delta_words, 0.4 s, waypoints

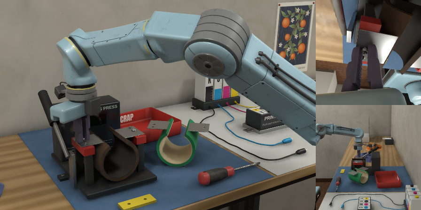R -169 371 919, 0 100 0, 57 0 82, 10. Camera 497, 0 31 95, 100 0 0

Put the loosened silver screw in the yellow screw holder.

R left 4 away 2 ccw 52 close 10
